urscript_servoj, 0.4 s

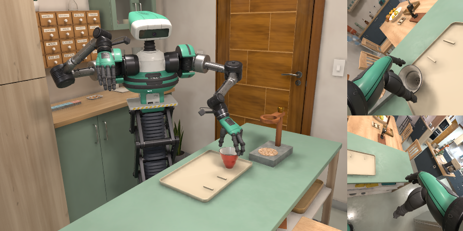R joints 84 60 -46 114 -108 100 -136, 465 -245 396, 0 0 -100, 100 0 0, 96, tips 15 -12 123, 21 106 124, 4 106 125, -13 107 122, -28 104 102. L joints 85 44 -98 86 47 -66 78, 605 234 94, 0 2 -100, -92 -38 -1, 96, tips 15 12 123, 24 -105 125, 6 -106 125, -10 -40 66, -21 -39 60. Torso joints 339. Base. Camera 1775 -295 674, -92 22 -31, 24 97 -3
servoj([1.4702, 1.0504, -0.8105, 1.9877, -1.8901, 1.7515, -2.3787]) # right
rq_move(0) # right
set_thumb([0.015, -0.012, 0.123]) # right
set_index([0.021, 0.106, 0.124]) # right
set_middle([0.004, 0.106, 0.125]) # right
set_ring([-0.013, 0.107, 0.122]) # right
set_little([-0.028, 0.104, 0.102]) # right
servoj([1.4776, 0.7626, -1.7041, 1.5018, 0.8270, -1.1449, 1.3643]) # left
rq_move(0) # left
set_thumb([0.015, 0.012, 0.123]) # left
set_index([0.024, -0.105, 0.125]) # left
set_middle([0.006, -0.106, 0.125]) # left
set_ring([-0.010, -0.040, 0.066]) # left
set_little([-0.021, -0.039, 0.060]) # left
set_torso([0.339])
set_base([0.000, 0.000, 0.0000])

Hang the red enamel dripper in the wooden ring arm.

servoj([1.4575, 0.7549, -1.7075, 1.4870, 0.8101, -1.1283, 1.3742]) # left
set_index([0.024, -0.106, 0.124]) # left
set_ring([-0.010, -0.040, 0.065]) # left
set_base([0.000, 0.000, -0.0004])
